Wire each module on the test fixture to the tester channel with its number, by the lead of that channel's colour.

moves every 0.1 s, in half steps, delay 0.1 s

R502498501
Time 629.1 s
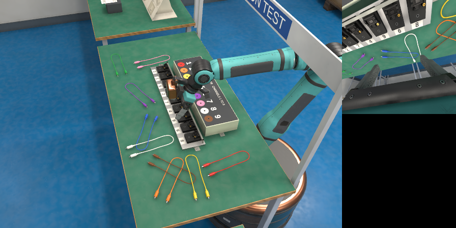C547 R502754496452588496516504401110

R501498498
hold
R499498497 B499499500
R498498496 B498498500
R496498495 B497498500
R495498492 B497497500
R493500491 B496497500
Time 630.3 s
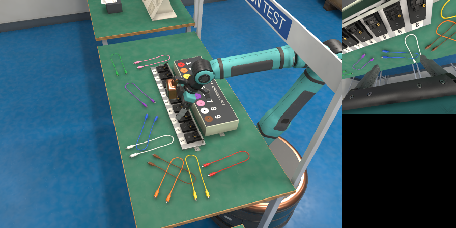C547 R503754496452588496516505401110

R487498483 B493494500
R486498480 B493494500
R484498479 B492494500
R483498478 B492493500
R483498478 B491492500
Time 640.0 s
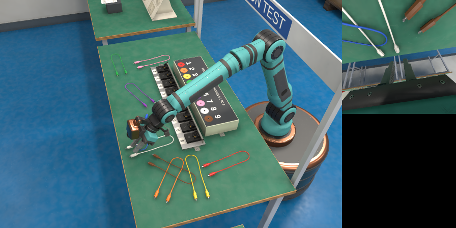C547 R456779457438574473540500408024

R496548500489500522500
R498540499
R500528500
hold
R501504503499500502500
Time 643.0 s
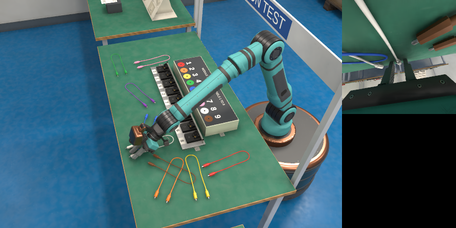C547 R454790456430564469541500409024

hold
hold
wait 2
R502482501
R505464503502498501500
R518432506510494503500
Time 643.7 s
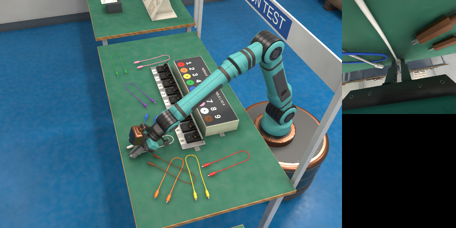C547 R454789456430564469541500409011

R534406509519488504500
R560392512533480508500
R581396516543470509500
R594408521552464510500
R600420527555462509500
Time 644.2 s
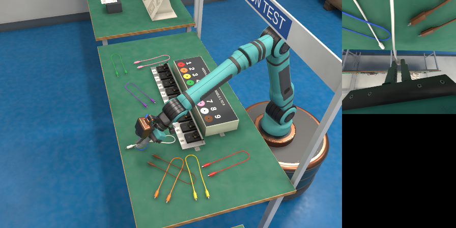C547 R461773458431566472549515414011

R599432533558460509500
R599440538556458508500
R597448541557458506500
R595452544555458505500
R593458548556456503500
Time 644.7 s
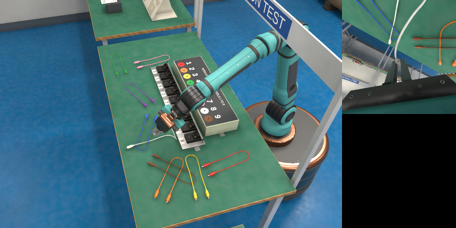C547 R483759464433572481569550447011

R590460551556456503500
R589466553556456500500
R587470556556456500500
R585474560555454498500
R586478563555454498500
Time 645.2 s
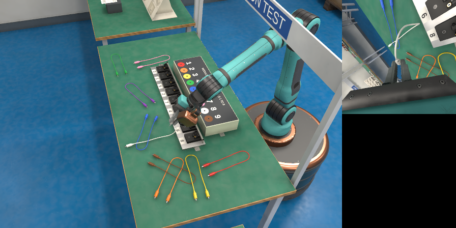C547 R501752474436576490577563493011

R585484564554454495500
R584490566552454494500
R581496567552452494500
R581504567552452491500
R580510568552452491500
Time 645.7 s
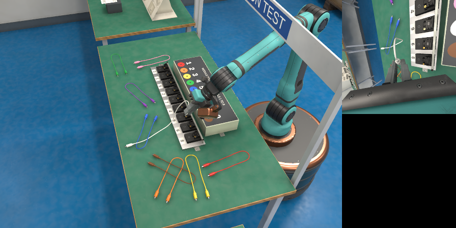C547 R517750487441580499573555541011

R580516568551452488500
R580524568551452488500
R581530567549450487500
R581536564548452486500
R578540560546452485500
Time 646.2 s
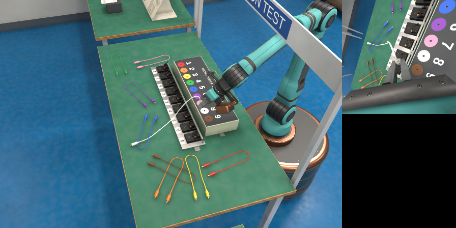C547 R533755500445583508555528579011

R572540552540458487500
R562536541535464488500
R544528528524476491500
R528518519516484493500
R516510512509492496500
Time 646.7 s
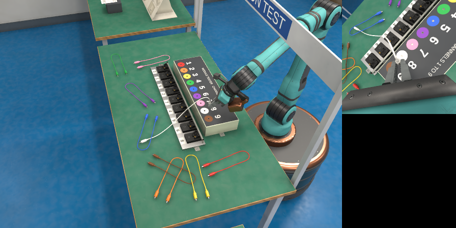C547 R545762509449585515534503594011

R510504506505494499500
R507502504
hold
hold
hold
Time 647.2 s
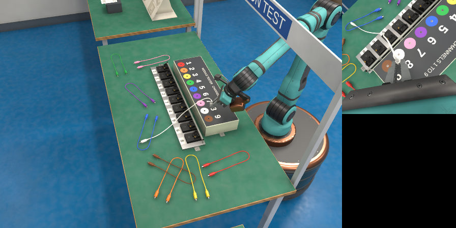C547 R547764510449585516530500595011

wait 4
R503498499
hold
hold
hold
R479500508
R460502513
R453506516
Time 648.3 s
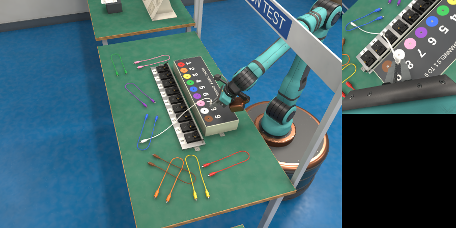C547 R546764510450585516530500595011

R461510514
R477512512
R489514507
R496514502
R500512500
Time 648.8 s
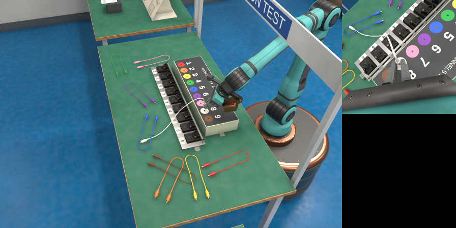C547 R539767512450585516530500595011

R502512501
R502512501
R507510500
R510508499
R510508499
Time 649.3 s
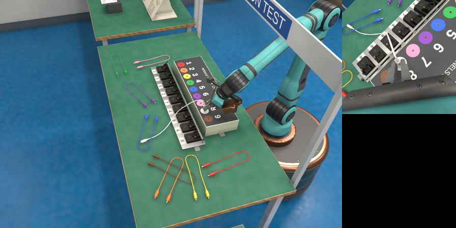C547 R539770512449585516530500595011

R508510498
R505512499
R503516499
R503518499499500497500
hold
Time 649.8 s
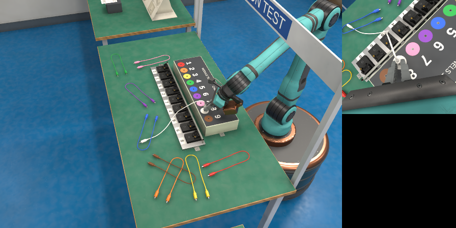C547 R540770512448584517530500595011

hold
R502524501
R500530500
R500532500
hold
hold
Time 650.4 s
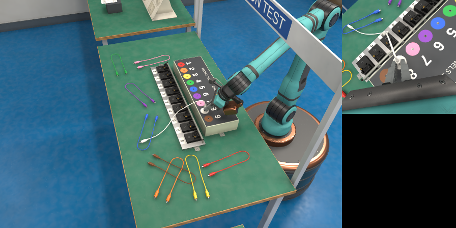C547 R540770512447583517530500595011

hold
R500532500
R499534502
hold
hold
hold
R499534502
R499536502
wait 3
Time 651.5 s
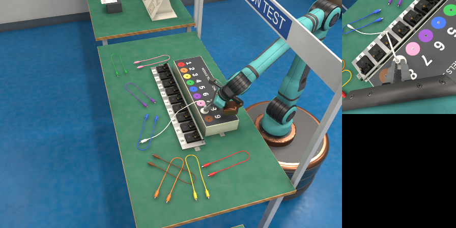C547 R540771512447583517530500595011

R501514503
R500498504
R501494505
hold
hold
hold
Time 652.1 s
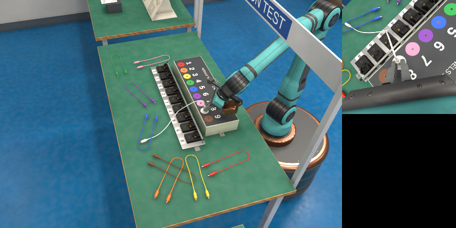C547 R540771513450585516530500595011

hold
hold
R502492501
R504486500
R512478495
R523474493
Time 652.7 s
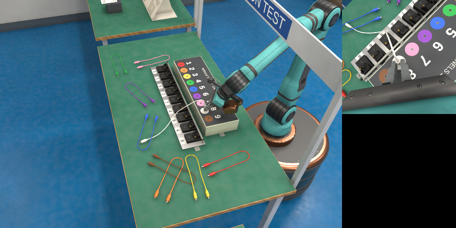C547 R540770513450585516530500595011

R529476490
R532484489
R526490492
R520494493
hold
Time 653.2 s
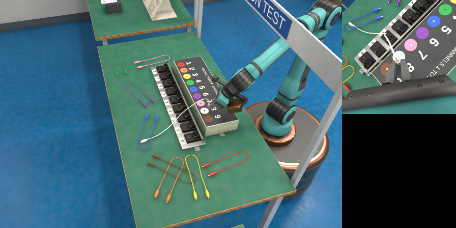C547 R545766511450585516530500595011

R508498498
R504498500
hold
hold
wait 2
R482500508
